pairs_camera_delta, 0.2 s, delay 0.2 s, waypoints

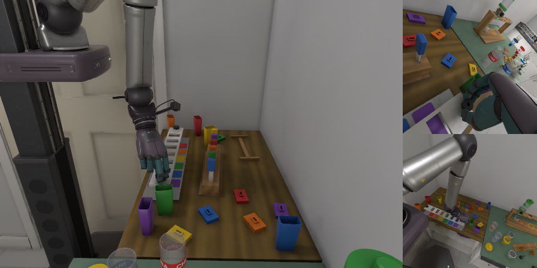R -120 117 733, -1 91 42, 43 38 -82, 17, tips 15 31 124, 24 63 125, 6 64 125, -10 42 56, -22 42 51. Camera 493, 1 -91 -42

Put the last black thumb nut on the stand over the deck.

position x=+0 y=+6 z=+3 grip=-15 thumb thumb_x=+0 thumb_y=+17 thumb_z=-6 index index_x=-1 index_y=-8 index_z=-2 middle middle_x=-1 middle_y=-10 middle_z=-5 ring ring_x=+0 ring_y=-1 ring_z=+1 little little_x=+1 little_y=-1 little_z=+1
